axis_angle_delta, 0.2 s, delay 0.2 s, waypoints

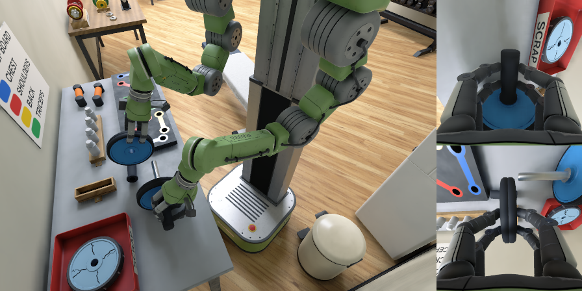R 451 -182 195, 35 -16 -92, 42 91 0, 18, tips 18 -18 145, 18 16 146, -18 16 147, -18 -18 146. L 518 45 82, 45 -21 -87, 80 -34 50, 23, tips 18 20 145, 18 -19 145, -18 -20 145, -18 20 145. Base. Camera 611 383 731, -45 -48 -75, -71 70 -3

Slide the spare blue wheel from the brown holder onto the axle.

right position: -4.5 2.0 -4.3; rotation: 0.22 0.45 0.87 1.3; gripper: 0.4; thumb: 0.0 4.0 -2.8; index: 0.0 -5.7 -5.3; middle: 0.0 -5.8 -5.5; ring: 0.0 5.8 -5.1
left position: 0.1 0.0 0.0; rotation: -0.91 0.29 0.29 0.2; gripper: 0.9; thumb: 0.0 -4.0 -2.6; index: 0.1 5.4 -4.6; middle: 0.1 5.4 -4.5; ring: 0.1 -5.5 -4.7
